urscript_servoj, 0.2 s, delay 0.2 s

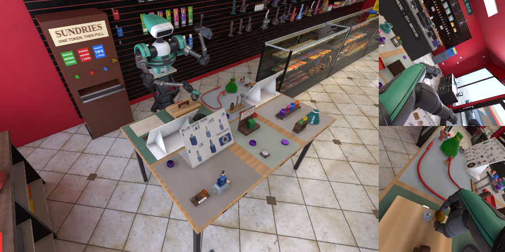R joints 65 20 -86 81 81 -46 -25, 453 83 77, 0 0 -100, 17 99 0, 13, tips 15 28 124, 15 68 125, 7 45 66, -10 42 59, -21 41 53. L joints 58 29 3 132 44 -88 121, 449 179 687, 56 -82 14, -83 -53 18, 96, tips 15 12 123, 21 -106 124, 4 -106 125, -13 -107 122, -28 -104 102. Torso joints 331. Base. Camera 1751 -943 1136, -62 45 -65, 60 80 -2
servoj([1.1387, 0.3509, -1.5054, 1.4139, 1.4055, -0.8024, -0.4381]) # right
rq_move(219) # right
set_thumb([0.015, 0.028, 0.124]) # right
set_index([0.015, 0.068, 0.125]) # right
set_middle([0.007, 0.045, 0.066]) # right
set_ring([-0.010, 0.042, 0.059]) # right
set_little([-0.021, 0.041, 0.053]) # right
servoj([1.0085, 0.5104, 0.0487, 2.3035, 0.7669, -1.5351, 2.1040]) # left
rq_move(0) # left
set_thumb([0.015, 0.012, 0.123]) # left
set_index([0.021, -0.106, 0.124]) # left
set_middle([0.004, -0.106, 0.125]) # left
set_ring([-0.013, -0.107, 0.122]) # left
set_little([-0.028, -0.104, 0.102]) # left
set_torso([0.331])
set_base([0.000, 0.000, 0.0000])

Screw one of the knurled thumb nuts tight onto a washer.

servoj([1.1351, 0.3566, -1.5096, 1.4311, 1.3898, -0.7972, -0.4194]) # right
rq_move(255) # right
set_thumb([0.016, 0.033, 0.123]) # right
set_index([0.015, 0.063, 0.124]) # right
set_ring([-0.010, 0.041, 0.059]) # right
set_base([0.000, 0.000, 0.0001])
